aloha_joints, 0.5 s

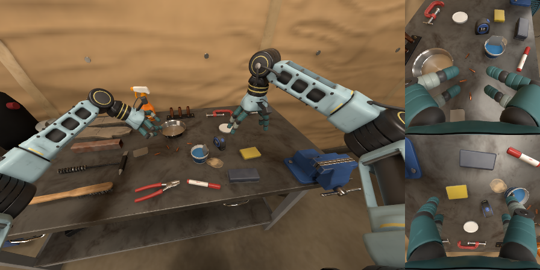R joints 100 46 -81 84 -85 107 129, 523 -251 202, 0 0 -100, 0 100 0, 112, tips 19 -66 131, 19 66 131, -19 66 131, -19 -66 131. L joints 79 34 -66 65 110 -72 37, 622 95 160, 14 -71 -69, -98 -20 0, 39, tips 19 28 113, 19 -28 112, -19 -28 113, -19 28 112. Torso joints 704. Camera 138 -14 514, 75 -12 -65, -16 -99 0
[1.381, 0.591, -1.155, 1.140, 1.922, -1.257, 0.650, 0.35, 0.019, 0.028, 0.113, 0.019, -0.028, 0.112, -0.019, -0.028, 0.113, -0.019, 0.028, 0.112, 1.743, 0.801, -1.409, 1.466, -1.479, 1.865, 2.259, 1.00, 0.019, -0.066, 0.131, 0.019, 0.066, 0.131, -0.019, 0.066, 0.131, -0.019, -0.066, 0.131, 0.704]

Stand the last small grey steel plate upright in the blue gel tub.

[1.453, 0.464, -1.328, 0.767, 1.767, -1.376, 0.527, 0.35, 0.019, 0.028, 0.113, 0.019, -0.028, 0.113, -0.019, -0.028, 0.113, -0.019, 0.028, 0.113, 1.741, 0.802, -1.410, 1.468, -1.479, 1.864, 2.259, 1.00, 0.019, -0.066, 0.131, 0.019, 0.066, 0.131, -0.019, 0.066, 0.131, -0.019, -0.066, 0.131, 0.705]
